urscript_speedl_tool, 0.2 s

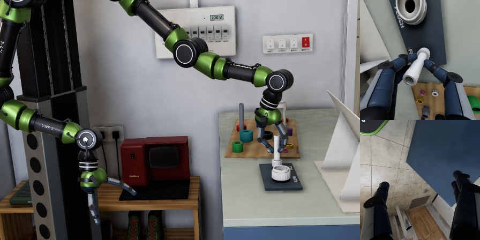R -250 666 1459, 55 83 -4, 78 -50 38, 126, tips 0 -75 146, 12 74 147, -12 74 147. L 302 535 1576, 22 97 -11, -88 25 40, 10, tips 0 15 145, 12 -14 146, -12 -11 146. Base. Camera 1500, -1 26 97, 100 5 0

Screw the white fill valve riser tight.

speedl(in_tool([0.000, 0.000, 0.000, 0.00, 0.00, 0.00]), a=5) # right
rq_move(0) # right
set_thumb([0.000, 0.000, 0.000]) # right
set_index([0.000, 0.000, 0.000]) # right
set_middle([0.000, 0.000, 0.000]) # right
speedl(in_tool([-0.007, -0.005, 0.002, 0.04, 0.49, 2.02]), a=5) # left
rq_move(255) # left
set_thumb([0.000, 0.000, 0.000]) # left
set_index([0.000, 0.000, 0.000]) # left
set_middle([0.000, 0.000, 0.000]) # left
set_base([0.000, 0.000, 0.00])
